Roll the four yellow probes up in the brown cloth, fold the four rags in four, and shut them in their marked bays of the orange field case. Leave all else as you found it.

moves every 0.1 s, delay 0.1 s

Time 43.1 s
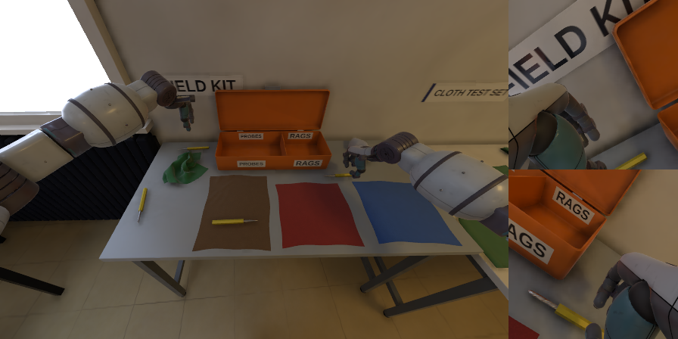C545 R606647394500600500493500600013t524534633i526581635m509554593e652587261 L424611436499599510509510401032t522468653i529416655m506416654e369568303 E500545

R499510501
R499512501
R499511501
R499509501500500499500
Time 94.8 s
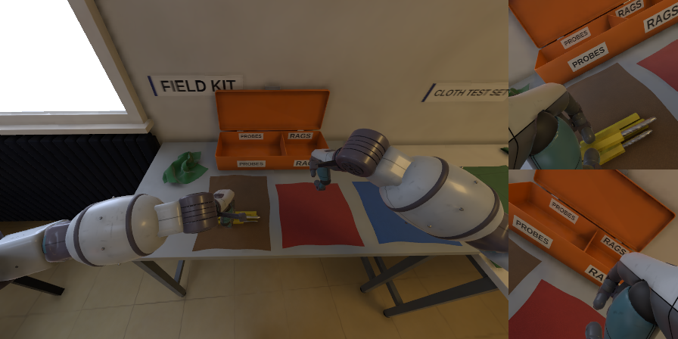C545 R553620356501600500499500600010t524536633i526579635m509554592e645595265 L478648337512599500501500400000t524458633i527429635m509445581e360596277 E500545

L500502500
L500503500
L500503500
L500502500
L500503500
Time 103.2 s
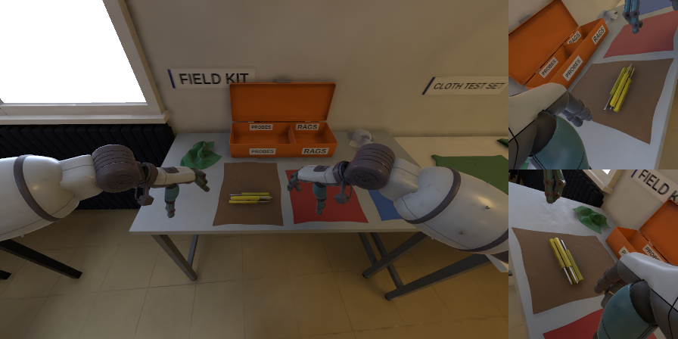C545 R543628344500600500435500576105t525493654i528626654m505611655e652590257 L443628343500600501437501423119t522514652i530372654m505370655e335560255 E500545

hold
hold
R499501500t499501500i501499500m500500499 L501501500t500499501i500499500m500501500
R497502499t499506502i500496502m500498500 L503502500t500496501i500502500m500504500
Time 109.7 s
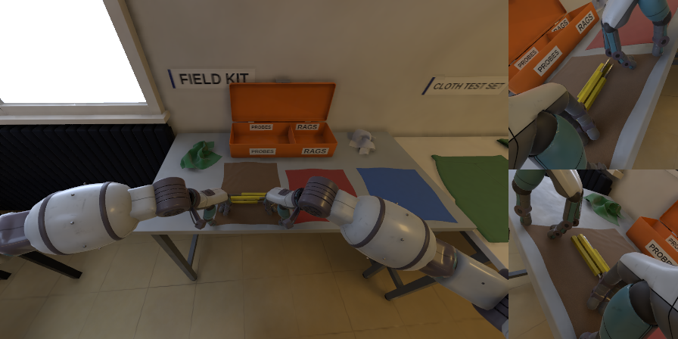C545 R520651340501600498443502582036t522530653i530585654m506586654e634613263 L466651340499600498442498418035t521470653i530414654m506414654e348581270 E500545

Rt502524493i499485496m500492497 L501503502t503471491i500518495m500509497
R499502501t502523493i499485496m500492498 L501503502t503473490i499519494m500510497
R499501501t502522492i500485495m500491498 Lt502482493i499514496m500509498
R498500502t501508498i500493499 L501500501t500495499i500506499m500504500
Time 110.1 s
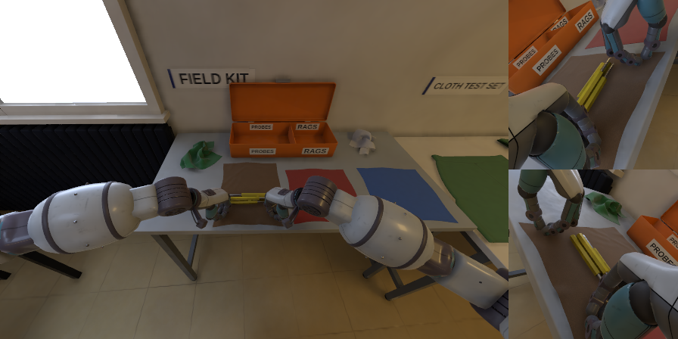C545 R519652340502600498443503582000t523554646i529570650m506577652e633613264 L466652341499600498442497418000t524443646i529429650m506424651e348582271 E500545

Rt498481507i500511504m500505503 L501500502t498519507i501491504m500495504
R499500502t498484507i500507504m500504504 L501501502t498517507i501494504m500497504
R499501502t499491504i500505502m500503502 L501503502t499509504i500494502m500497502
R499503502t501509498i500496499m500497499 L501504502t501492498i500502499m500502499
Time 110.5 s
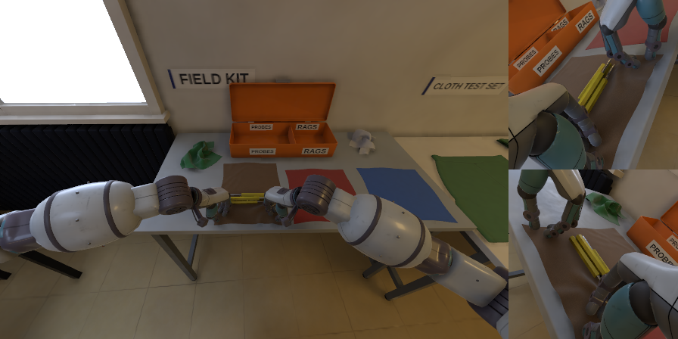C545 R519651341502600498443503582015t521541653i530575654m506578654e633614265 L467652342499600498442498418012t521458653i530426654m506424654e349582272 E500545

R498503502t502522492i500488496m500493497 L502504502t502483495i500506498m500504499
R498503503t503529488i500482494m500490497 L502503503t503477492i500512496m500507498
Ri500486495 Lt503476490i499515495m500508498
R499502502i499487495m500495498 L501502502i499514495m500506498
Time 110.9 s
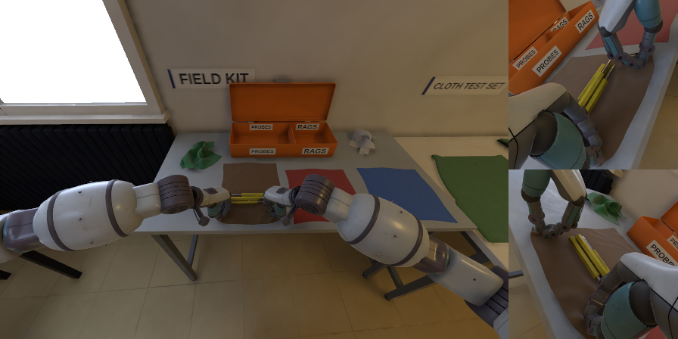C545 R518652342502600498443503582000t522558648i530568652m506569651e632614265 L467652342499600498442497418000t522444649i530431652m506430652e349582272 E500545

R499502502t504517492m501496498 Lt503480490i499515494m500504498
R498502503t504518492i499485494m501495498 L501503503t504479490i500516494m501503499
R498503503 L501503503m501503499
Rt504519492
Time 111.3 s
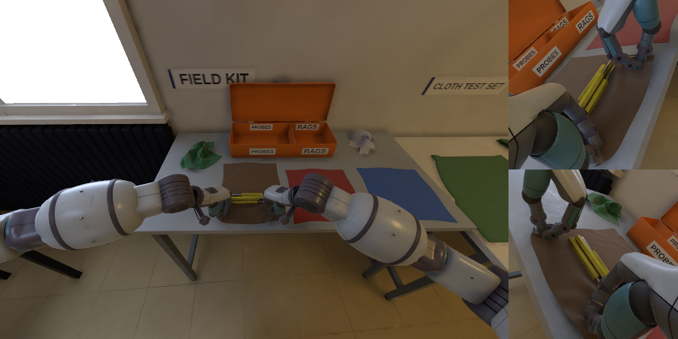C545 R518652343502600498443503582000t521558648i529568652m506569651e631614266 L468652343499600498442498418000t521443649i530432652m506434651e350583273 E500545

Rm500494498 L501503501t504478490i499516494m500504499
Rt504520491i500484494
Li499517493
Rt504520490i499483493m500494497 Lt504477489m500504499
Rm500493498
Li499518493
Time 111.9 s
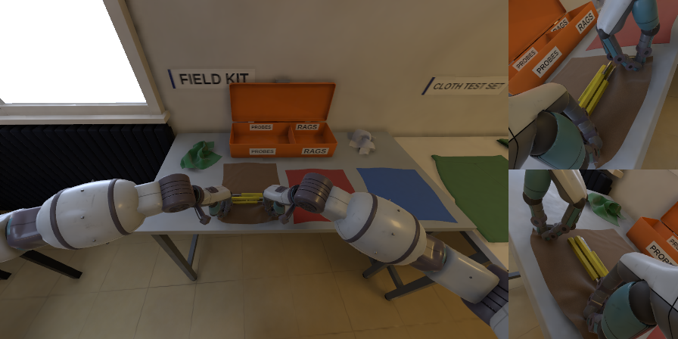C545 R517651343501600498443503582000t521558649i530568653m505567652e631614266 L468652343499600498442498418000t521443650i530432653m506436651e350583273 E500545

Rt505521490 Lt504476489m500503498
Ri500482493m501494497
R501502501 L499502502m500503498
R500499502t504522490m501494497 L499499503t505475488i501519492
R500496502 L499496503499499501500
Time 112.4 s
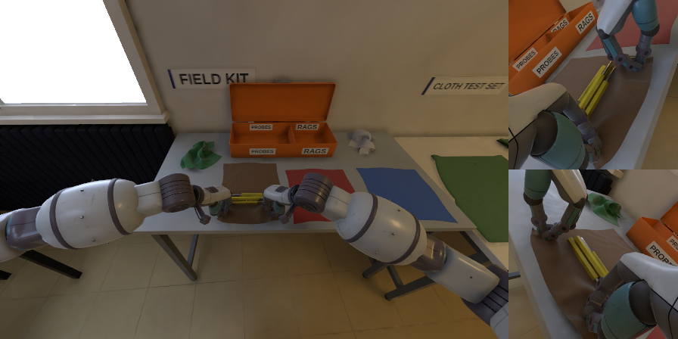C545 R518651343501600498443503582000t521558649i532567653m506566652e631614266 L468652343499600498442498418000t520443650i528431654m506436651e350583273 E500545

R500493502i497482492m500494497 L500494502m501504498
R500492502499500499500i497481491m500494497 L500492502
R500493502t504522489 L500492502499500501500
R500493503499500499500 L500493503
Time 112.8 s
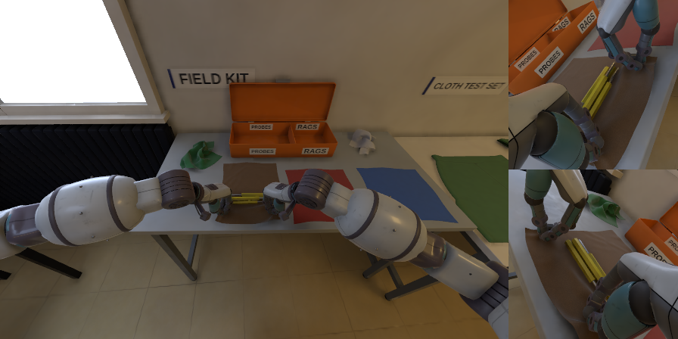C545 R517649344502600497443504582000t521559649i532568654m506564651e631614267 L468649344498600497443496418000t522441650i532432654m507436651e350582274 E500545

R501493504498500499500 L500494504498500501500m500505498
R501494504 L499494504
R500497502t504521490 L500496503499500501500
L500499500
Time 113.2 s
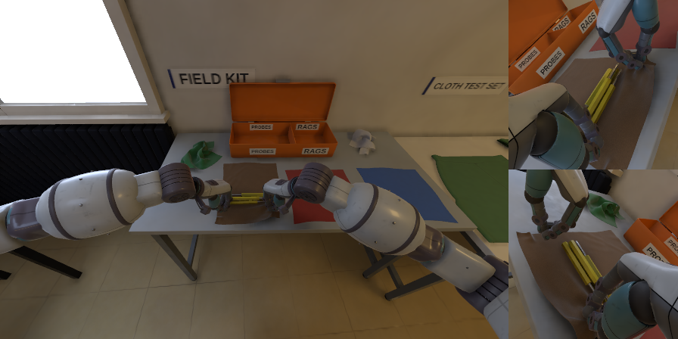C545 R518646345503600495443506582000t521560649i532568654m506563651e630613270 L468646345497600495443494418000t522442650i532432654m506436651e351581276 E500545

hold
Ri497480491 Lt503478489i497518492m500504498
Lt502483491i498515494m500502499
Rt504521489 L500500500500499500500t501489494i499511496m499500500
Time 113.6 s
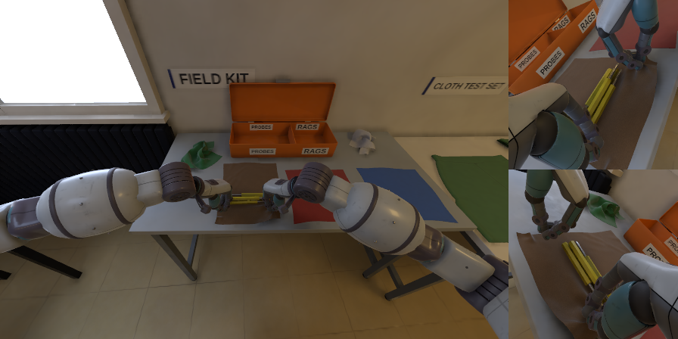C545 R518646345503600495443506582000t522561649i535567653m506563651e630613270 L468646345496600495443494418000t522442650i531431654m506436651e351580276 E500545

Ri494482492m501496499 L499500499500497500500t500502499i499503499m500496502
L499500498501495500500t499516502i500494501m500490503
Rm501495498 L498500496501492500500t498514503i500495502m500493503
Ri496481491 L497500496501490499500t499513502i499493501m500493501
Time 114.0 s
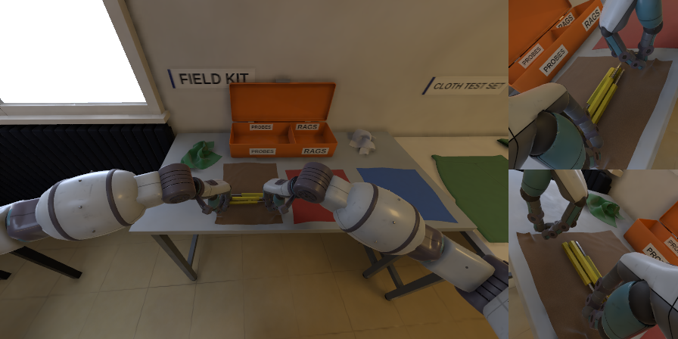C545 R518646345503600495443506582000t521562648i533567654m506563652e630613270 L467646345497600495449494414006t521454651i532428655m506428654e351581275 E500545

L497500495501489499500t500506501
Rt504514493i497484493m500497499 L497501495501489500500t501506501i499495500m500494500
Rt503507496i499488495m499499500 L497501495501488500500t501502500i499498500m500498500
Rt502500499i499493498m499502501 L498504496501488500500t500504500i500496500m500496500
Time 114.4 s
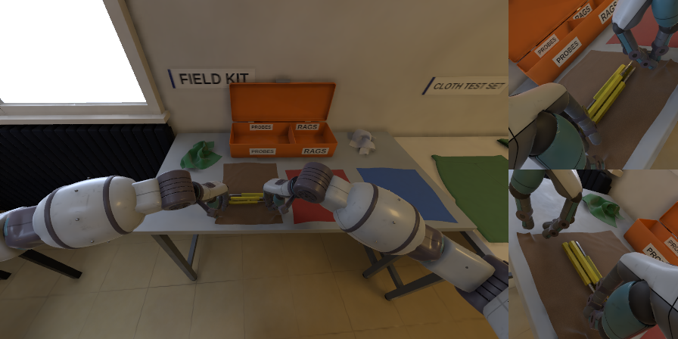C545 R518646345503600495443506582000t520562648i531568654m506564652e630613270 L466646343499600496461496408018t521461653i531423655m506423654e351583274 E500545

Rt501493501i500498500m499505502 L498507497501488500500t500507500i500494500m500494500
Rt500489503i500502501m499506503 L499508498501489500500t500510501i500491500m500490500
Rm499506503 L499508498501491500500t501509501i499491500m500490501
Rt500492502 L499506499501493500500m500493500
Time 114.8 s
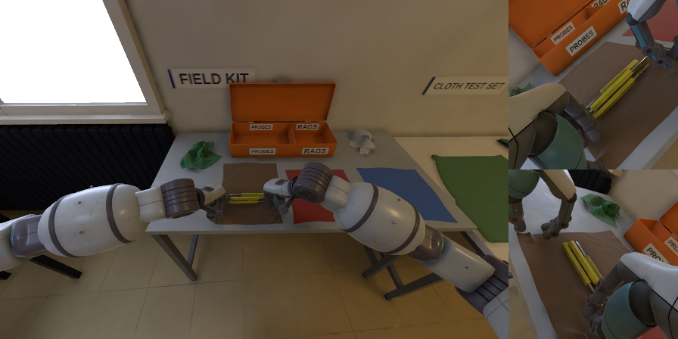C545 R518646345503600495443506582000t520554650i532568655m504568654e630613270 L466649342500600497477497403034t521469653i530415655m506415654e352587272 E500545

Rt500490502i500501501m500500501 L499504499501495501500m500497500
Rt500496502i499497501m501496501 L500502499
Rt501498501i499496500m501496500
hold
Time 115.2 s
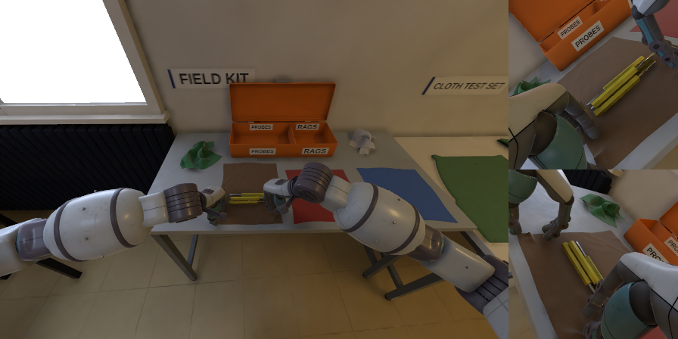C545 R518646345503600495443506582002t520545652i531569656m505567656e630613270 L465650342499600498483498402042t521473654i529411655m506410655e353590272 E500545

Rt501502500i499498499
hold
Ri500499500m500499500 L500501500
Rt500502501 L500503500
Rt501503501i500499499m501499499 L500504500
Rt501503500 L500504500
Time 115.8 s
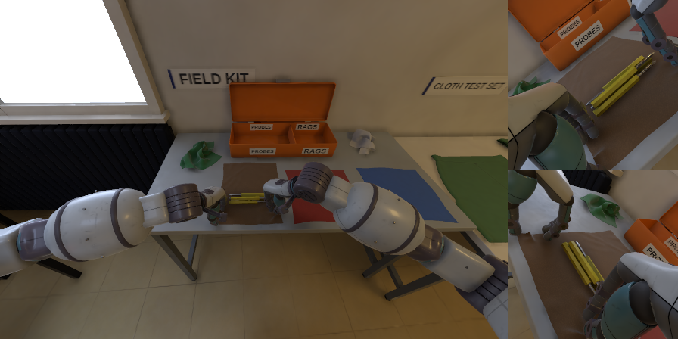C545 R518646345503600495443506582000t521548653i531565655m505565655e630613270 L465651342499600498483498402042t521473654i529411655m506410655e353590272 E500545

Rt502508497i499494497m501497498 L500503500
Rt503520492i499485494m501493497 L500504500
Rt502516494i499487496m500494498 Li501499500
Rt501507497i499493497m500498499
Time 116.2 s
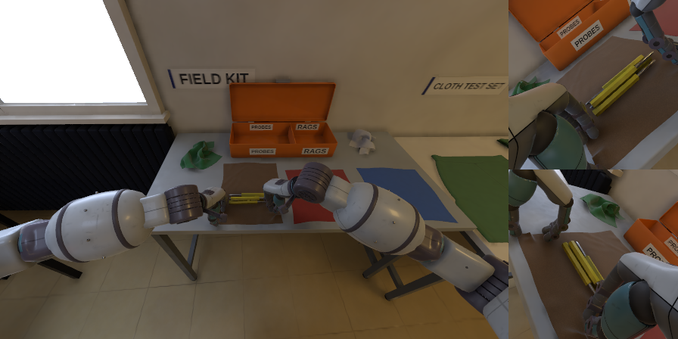C545 R518646345503600495443506582000t521552652i530564654m506562653e630613270 L465651342500600499483498402042t521473654i529411655m506410655e353590272 E500545

Rt500499500i499499500m499502501 L500503499499500500500i501498500
Rt500499500m500502501
Ri500499500 Lt500499500i500501500m500501500
L500503500t500495499
Rt501501499 Lt500491498i500504499m500502499
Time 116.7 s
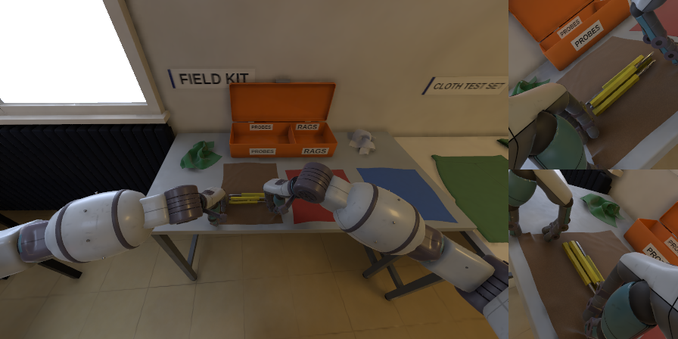C545 R518646345503600495443506582000t520549653i530564655m506563654e630613270 L465651342500600499483499402041t522473654i530411654m506411654e353590272 E500545

Ri500499499 L500504500t501488498i500506499m500503499
L500503500t501490498i500507499m500503499
Rt501502500 Lt501486496i500510498m500506499
L499503500t501485496i500511498m500507499
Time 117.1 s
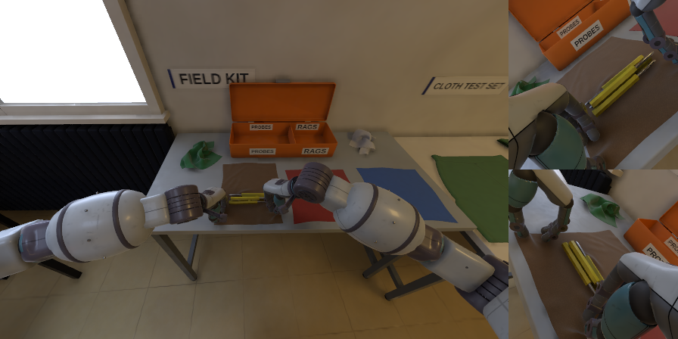C545 R518646345503600495443506582000t520549652i530564654m506563654e630613270 L466652342500600498483498402023t523460651i530418653m506414653e353591272 E500545

L499503501t501487497i500509498m500506499
Rt501502500i499498500 L500502501t500495499m500504500
L500502501t499503502i500500501
L500502500t499507503i500497502m500500501
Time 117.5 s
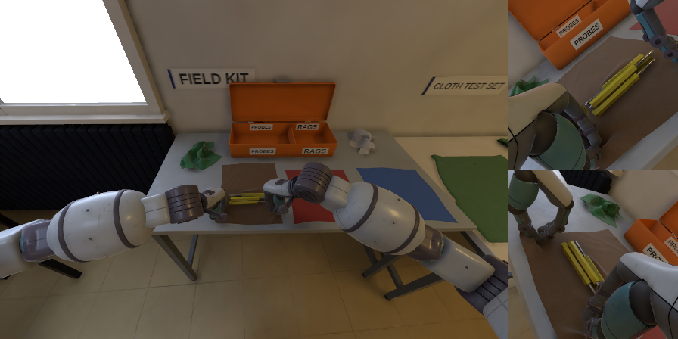C545 R518646345503600495443506582000t520549653i530564655m506563654e630613270 L465652342500600498483498402001t523447648i530428651m506422652e353591272 E500545

Ri500498499 L500503500t499508503i500496502m500499502
Lt499506502
Lt499505502i500495502
Ri500498499
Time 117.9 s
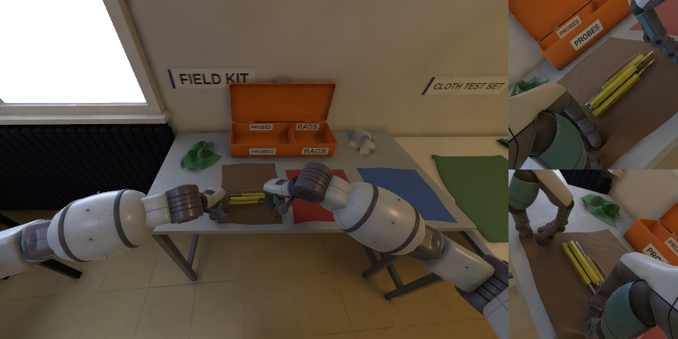C545 R518646345503600495443506582000t520549653i530564655m506563654e630613271 L466652343500600498483498402009t522455651i530427652m506423653e353591272 E500545

Lt500505501i500495502m500498501
L499504501t500508501i500493501m500497501
L499503501t500509502i500492502m500496502
Lt500508501i500492502m500496501
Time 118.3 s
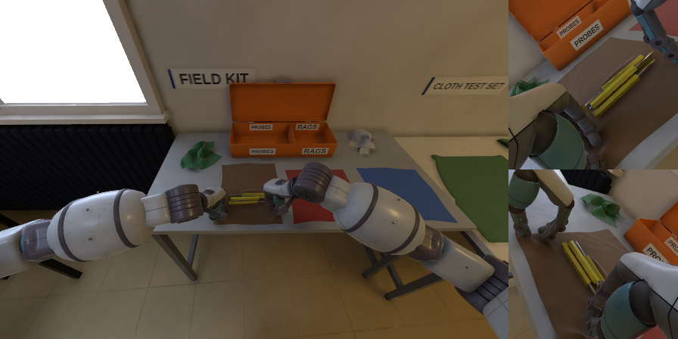C545 R518646345503600495443506582000t520549653i530564654m506563654e630613271 L466652343500600498483498402016t522460652i530424653m506422653e353591272 E500545

Lt500507501i500493502m500496501
Li500493502m500496502
Lt499503501i500492502
Lt500499500i500496501m500499501
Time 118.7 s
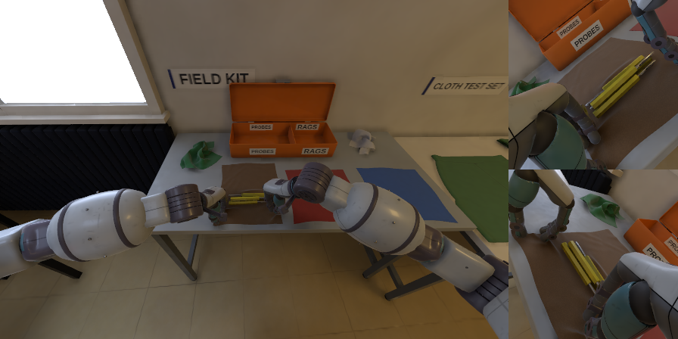C545 R518646345503600495443506582000t520549653i530564654m506563654e630613271 L466652343500600498482498402027t521467653i530421654m506419654e353591272 E500545

L500503501t500495499i500499500m500501500
Lt501489497i500504499m500502499
Lt501485497i500507499m500504499
Lt501486496i500509498m500504499
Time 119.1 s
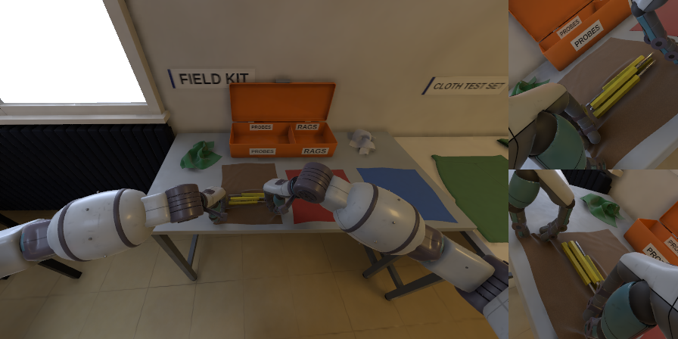C545 R518646345503600495443506582000t520549653i530564654m506563654e630613270 L466652343500600498483498402018t522460652i530422653m506421654e353591272 E500545

L500503500t502480494i500513496m500507498
Lm500506498
L500502501t500495499i500504499m500503500
Lt500501501i500502500m500500501
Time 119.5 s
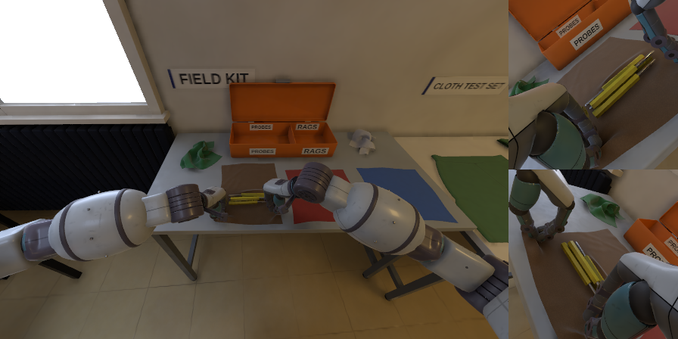C545 R518646345503600495443506582000t520549653i530564654m506563654e630613270 L466652343500600498483498402000t523445648i530431651m506428652e354591272 E500545

L500503501t500504502i500500501
Lt500505502i500498501m500499501
L499503500t499505502i500497502m500498502
Lt499505502i500496502
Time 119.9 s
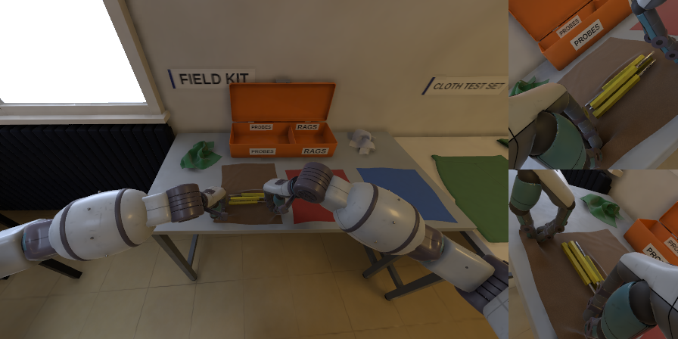C545 R518646345503600495443506582000t520549653i530564654m506563654e630613271 L466652343500600498483498402000t522449650i530432652m506428652e354591273 E500545

Lt500505502i500496502
L500504501t500506502i500495502
Lt500506502i500495502
L500503501t500504501m500499501
L500503501t500501501i500497501
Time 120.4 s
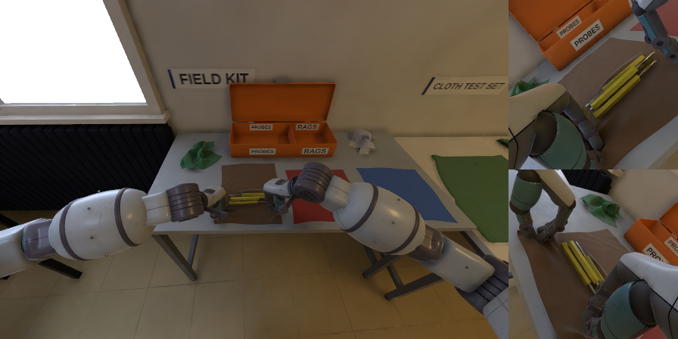C545 R518646345503600495443506582000t520549653i530564654m506563654e630613271 L466652343500600498483498402003t522453652i530431653m506428653e354591273 E500545

Lt500494499i500501500m500501500
Lt501489497i500505499m500503499
L500503501t501487496i500507498m500504499
L500503501t502486495i500509497m500505499
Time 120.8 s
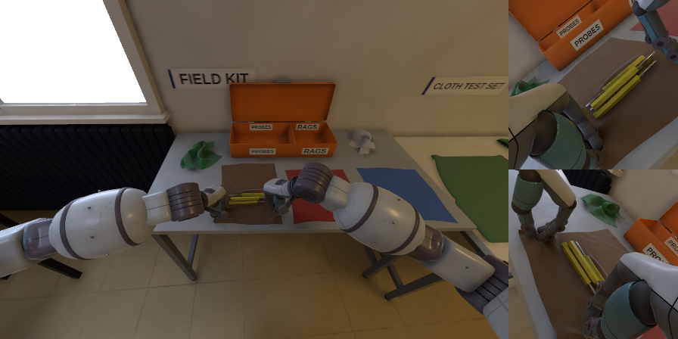C545 R518646345503600495443506582000t520549653i530564654m506563654e630613270 L466652344500600498483498402000t522449651i530432653m506429653e354591273 E500545

Lt502485494i500510496m500505498
L500503501t504476489i499516493m500507497
Lt504475488i499517492
Lm501505498
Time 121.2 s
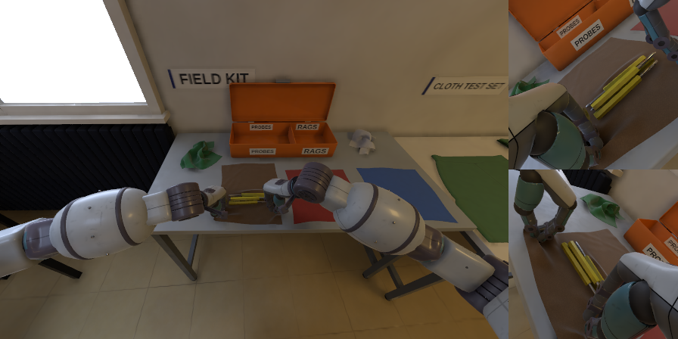C545 R518646345503600495443506582000t520549653i530564654m506563654e630613271 L466652344500600498483498402000t521445650i530434653m506435651e354591273 E500545

hold
Lt505476488
L500502500i499517493m500504498
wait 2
Lt505475488i499518492
Lm500505498
R500500500500501500500i500499500m500501500
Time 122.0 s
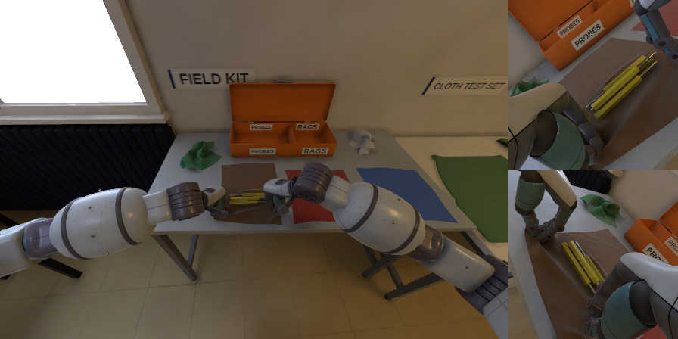C545 R518646345503600495443506582000t520549653i530564654m506563654e630613270 L466652344500600498483498402000t521444650i532435653m506436651e354591273 E500545

R501500500500503500500t501501500i500501500m500502500
R501500499500505500500t501497500i500505500m500506500
R502500498501507500500t501498500i500504500m500503500
R502500497501509500500t501497500i500504500m500505500
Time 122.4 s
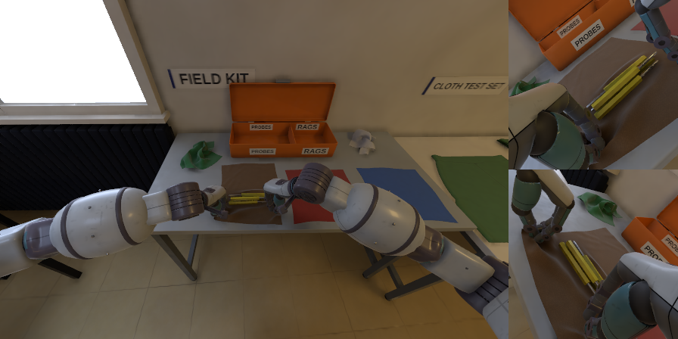C545 R518646345503600495446506584000t521549653i530566655m506566654e629613270 L466652344500600498483498402000t521443650i533435653m506436651e354591273 E500545

R503501496501511500500m500502500
R503501496501512500500t500496500i500504500m500505500
R502502496501512501500t500499500i500502500m500502500
R502504497501512500500t500496500i500504500m500504500
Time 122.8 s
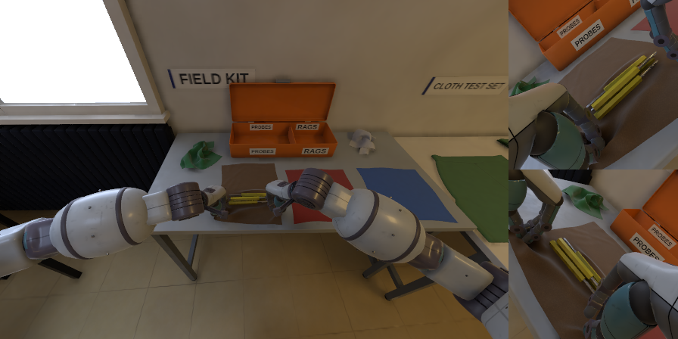C545 R519646343502600496461504592006t521545653i530571655m506571654e628617267 L466652344500600498483498402000t521443650i533435653m506436651e354591273 E500545

R502506498501512500500t500493500i500506500m500506500
R502507498501511500500t500490500i500509500m500509500
R501508498501509500500t500489500i500511500m500511500
R501506499501507500500t500489500i500511500m500511500
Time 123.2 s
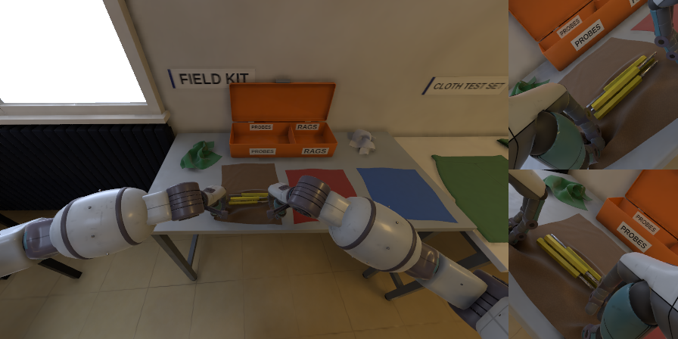C545 R520648342500600497475503597019t521538653i530577654m506578654e626620264 L466652344500600498483498402000t521443650i533435653m506436651e354591273 E500545

R500505499500505499500t500491500i500509500m500509500
R501502500500503499500
R500501500
hold
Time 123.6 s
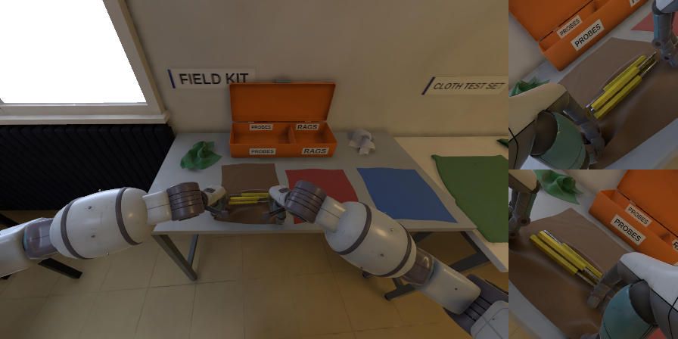C545 R520650342500600498482502598042t521527653i530589654m506590654e624623263 L466652344500600498483498402000t521443650i533435653m506436651e354591273 E500545

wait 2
R500501501
R500503501
R500504500
R500503500
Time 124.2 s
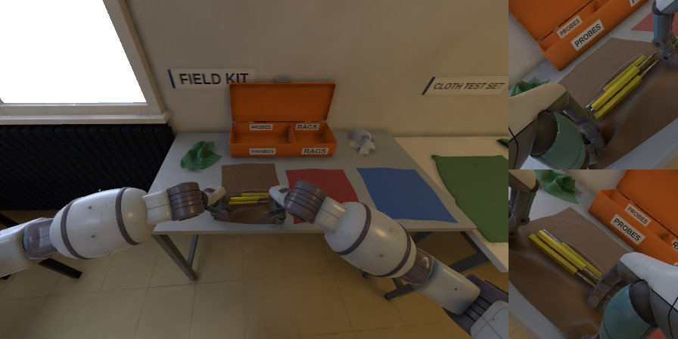C545 R520650342501600498483502598043t521526653i530590654m506590654e624623263 L466652344500600498483498402000t521443650i533435653m506436651e354591273 E500545

R500503500
R500503500
hold
R500503500i500501500
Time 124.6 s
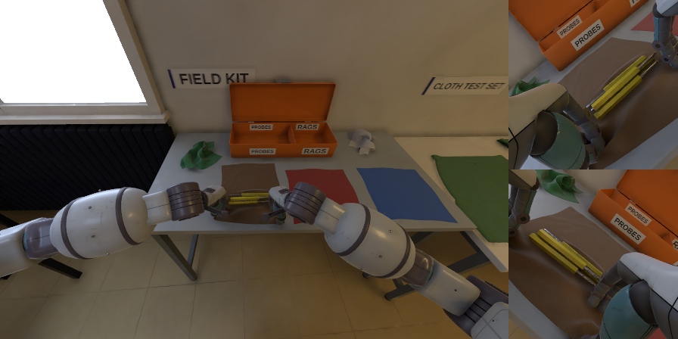C545 R520651342500600498483502598043t521526653i530590654m506590654e624623263 L466652344500600498483498402000t521443650i533435653m506436651e354591273 E500545

hold
Ri500501501
hold
Rt501501500i500501500
Rt501508499i500496499m500498500
R500504501t501515497i500491498m500495499
Rt502521495i500487497m500493498
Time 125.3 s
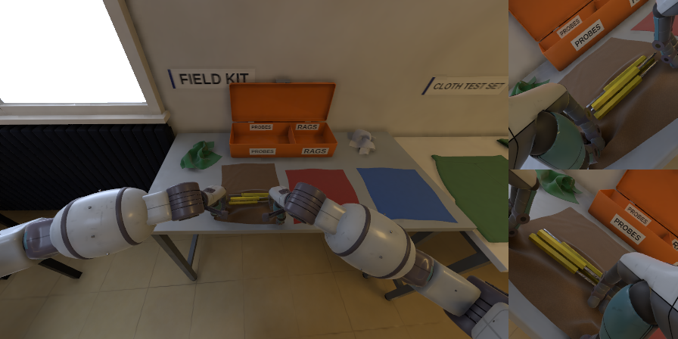C545 R520651342500600499483501598041t522528653i530589654m506590654e624623263 L466652344500600498483498402000t521443650i533435653m506436651e354591273 E500545

Rt499494502i500503501m500501501
R500502499t499489503i500507502m500503502
Ri500507502m500502502
R500504501t500498501m500501501
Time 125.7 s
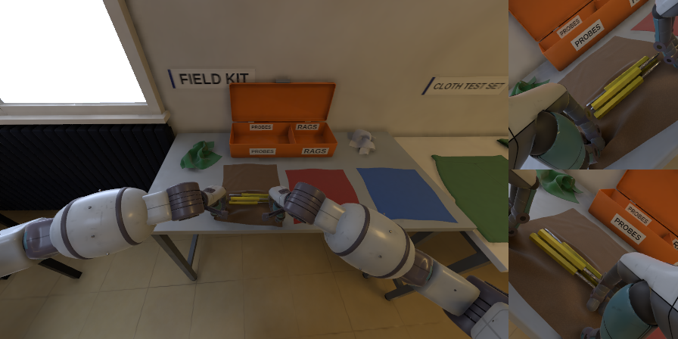C545 R520651342500600499483501598031t521533652i530584654m506586654e624623263 L466652344500600498483498402000t521443650i533435653m506436651e354591273 E500545

hold
R500503501t501510499i500497500m500498500
Rt501517496i500492499m500496499
Rt502519495i500489498m500494499
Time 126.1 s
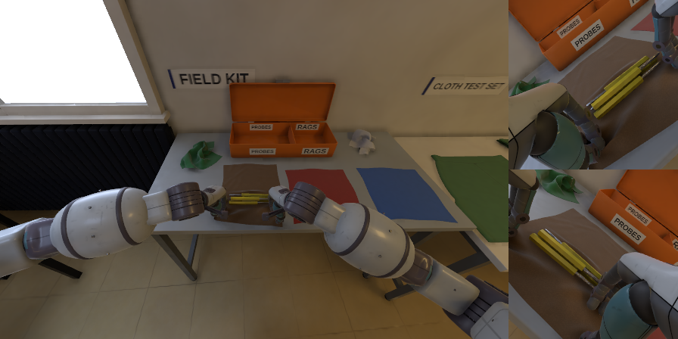C545 R520651343500600498483502598032t521532653i530584654m506585654e624623263 L466652344500600498483498402000t521443650i533435653m506436651e354591273 E500545

R500503501t501517495i500489497m500493498
Rt501509497m500495499
R500502501t500506499i500494499m500496500
R500502501t500500501i500498501
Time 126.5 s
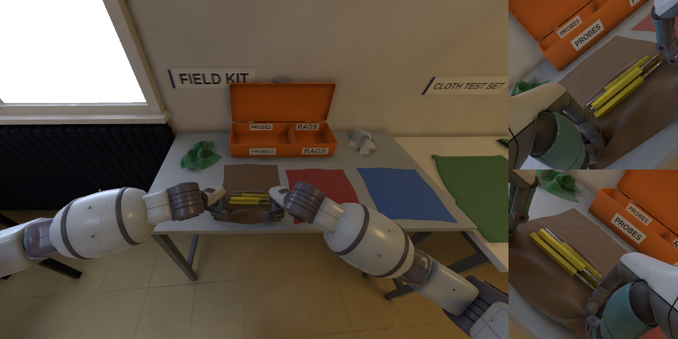C545 R520652343501600498483502598000t523554648i530572651m506577652e624623263 L466652344500600498483498402000t521443650i533435653m506436651e354591273 E500545

Rt499497502i500501501m500500501
R500503500t499495502i500502501m500500501
Rt499494503i500504502
Rt499494502i500504502m500501501
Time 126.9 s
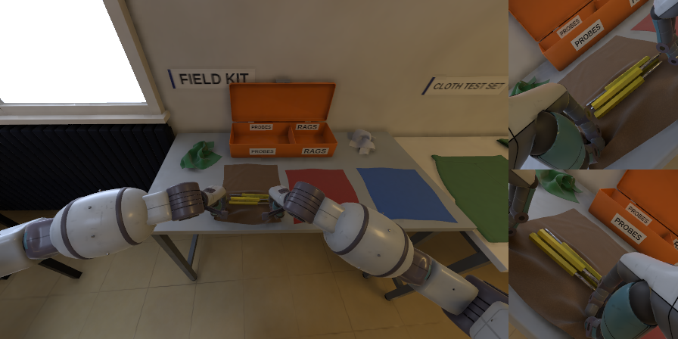C545 R520652343500600498483502598002t522551650i530570652m506575652e624623263 L466652344500600498483498402000t521443650i533435653m506436651e354591273 E500545

R500504501t500495502i500505502
R500504501t500493502i500506502m500502502
R500504501t500491502i500507502m500503502
Rt500491502
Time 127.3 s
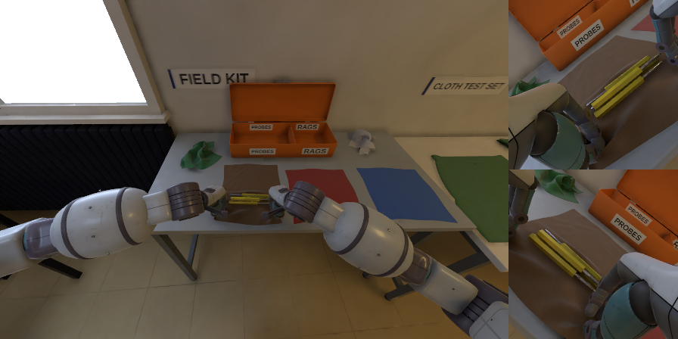C545 R520651344500600498482502598008t522546652i530572653m506575653e624623263 L466652344500600498483498402000t521443650i533435653m506436651e354591273 E500545

R500504500t499491501i500506501m500503501
R500503500t499495501i500505502m500502501
R500503501t500500501i500503501
Rt501508499i500498500m500499500
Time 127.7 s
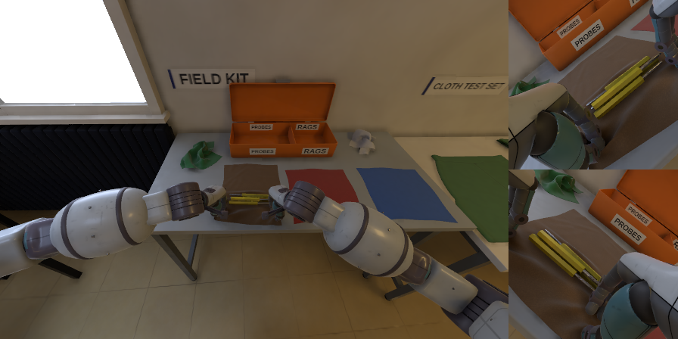C545 R520651343500600498483502598017t521538653i529576654m506577654e624623264 L466652344500600498483498402000t521443650i533435653m506436651e354591273 E500545

Rt501515496i500494498m500496499
Rt502517495i500492497m500495498
R500502501t502516494i500491497m500495498
R500502501t501509496
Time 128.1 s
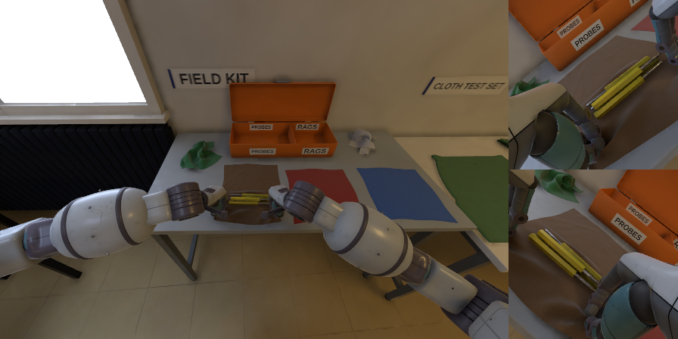C545 R520651343501600498483502598000t523553649i529569652m506573652e624623263 L466652344500600498483498402000t521443650i533435653m506436651e354591273 E500545

R500502501t500506498i500496499
Rt501504499m500499500
R500503501t501503500i500497500m500500501
Rt501501500i500498500
Rt500499501i500500501m500501501
Rt500499501i500501501
Rt500502499i500499500m500500501
Rt501504499m500499500
R500503501t502511496i500494498m500496499
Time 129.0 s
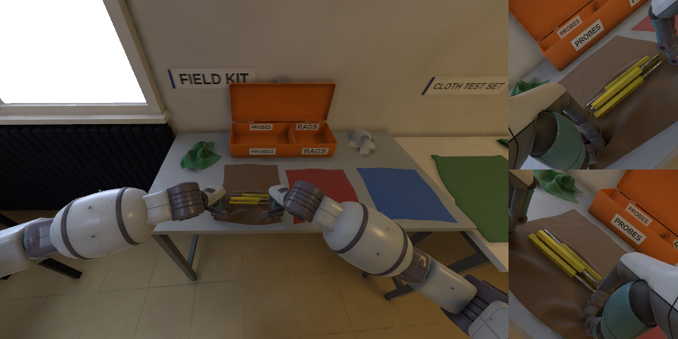C545 R520651344500600498483502598000t522553650i530568652m506570653e623623264 L466652344500600498483498402000t521443650i533435653m506436651e354591273 E500545

R500503502t502518493i500489496m500495498
Rt503523489i499485494m500493497
Rt504523489i499484493
R500503501t504523489m500496498
